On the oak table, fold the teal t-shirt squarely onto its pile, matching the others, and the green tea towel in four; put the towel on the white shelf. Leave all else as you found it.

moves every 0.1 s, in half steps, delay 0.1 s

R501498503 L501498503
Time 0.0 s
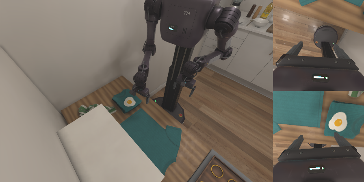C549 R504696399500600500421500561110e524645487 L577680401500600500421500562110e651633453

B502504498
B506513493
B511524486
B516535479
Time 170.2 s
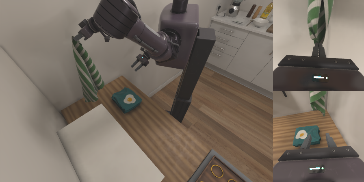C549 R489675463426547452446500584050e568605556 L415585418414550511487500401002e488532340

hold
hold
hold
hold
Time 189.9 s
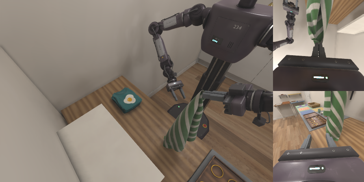C549 R572680384528528408404500471050e536613505 L562598328438550560431500428002e681558324

hold
hold
hold
hold
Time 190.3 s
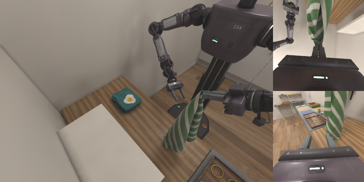C549 R572680384528528408404500471050e536613505 L562598328438550560431500428002e681558324

hold
hold
R497498496499496502500
R493498492497494501500
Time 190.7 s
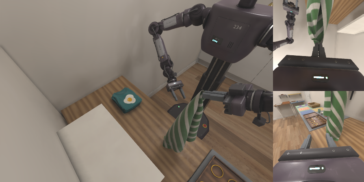C549 R572680384528528408404500471050e536613505 L562598328438550560431500428002e681558324

R491496488498494499500
R489496487500492500500
R486494483498490499500
R483494477496488498500
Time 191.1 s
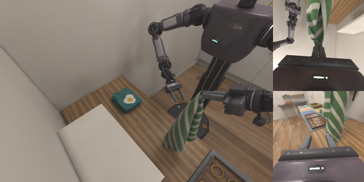C549 R570679381533527409406500466050e535612503 L562598328438550560431500428002e681558324

R479494471496486498500e488498464
R476492469496486498497e487496457
R475490466496484498500e490500456
R474490463496484498495e492504452
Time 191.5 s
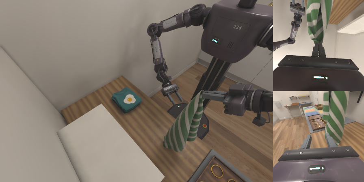C549 R565678375542524413410500457050e532612496 L562598328438550560431500428002e681558324

R476490464496484498500
R480490466496484498500
R483492468496486498500
R487492473496488498500
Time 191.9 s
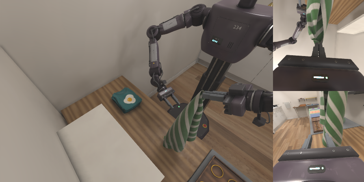C549 R559676367553521418416501445045e531612486 L562598328438550560431500428002e681558324

R492492477498492499500
R495494479497492501496
R497494480497494501500 L503498504
R500494479498494499495
